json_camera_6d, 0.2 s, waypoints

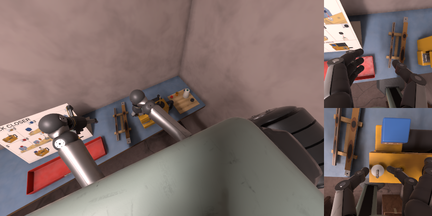R -148 31 752, -11 36 93, 80 -52 30, 42, tips 0 -31 145, 23 101 130, 0 29 147, -23 102 130. L -435 94 633, -13 15 98, 94 -28 17, 68, tips 0 44 145, 23 -42 147, 0 -42 147, -23 -42 147. Base. Camera 842, 0 -52 -85
{"right": {"position": [-0.148, 0.031, 0.752], "rotation": [-0.587, -0.776, 0.232, 0.802, -0.517, 0.299], "gripper": 0.042, "thumb": [0.000, -0.031, 0.145], "index": [0.023, 0.101, 0.130], "middle": [0.000, 0.029, 0.147], "ring": [-0.023, 0.102, 0.130]}, "left": {"position": [-0.435, 0.094, 0.633], "rotation": [-0.301, -0.947, 0.108, 0.945, -0.282, 0.167], "gripper": 0.068, "thumb": [0.000, 0.044, 0.145], "index": [0.023, -0.042, 0.147], "middle": [0.000, -0.042, 0.147], "ring": [-0.023, -0.042, 0.147]}, "base": [0.000, 0.000, 0.000]}

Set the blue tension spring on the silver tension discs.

{"right": {"position": [-0.148, 0.026, 0.744], "rotation": [-0.587, -0.776, 0.232, 0.802, -0.517, 0.300], "gripper": 0.042, "thumb": [0.000, -0.031, 0.145], "index": [0.023, 0.103, 0.129], "middle": [0.000, 0.029, 0.147], "ring": [-0.023, 0.102, 0.130]}, "left": {"position": [-0.435, 0.094, 0.633], "rotation": [-0.301, -0.948, 0.108, 0.945, -0.281, 0.168], "gripper": 0.069, "thumb": [0.000, 0.045, 0.145], "index": [0.023, -0.042, 0.147], "middle": [0.000, -0.042, 0.147], "ring": [-0.023, -0.042, 0.147]}, "base": [0.000, 0.000, 0.000]}
